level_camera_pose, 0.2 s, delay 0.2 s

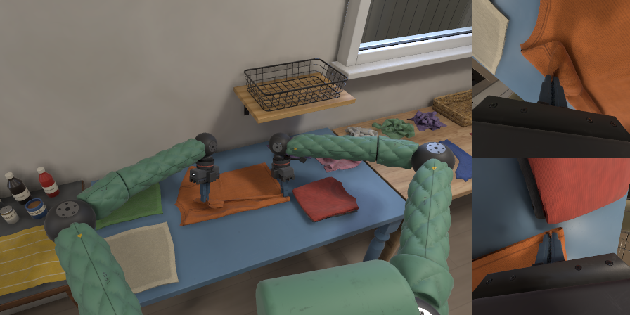R 186 909 871, 12 93 -35, 30 -37 -88, 4. L -130 865 806, -5 91 -42, 67 34 66, 3. Base. Camera 1714, -1 64 77, 100 1 0
R547727468512593465530463412004 L468716451495591458567534566003 B500500500

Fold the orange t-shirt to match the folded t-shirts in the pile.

R547727468512593465530462412002 L470709446495591458567534566001
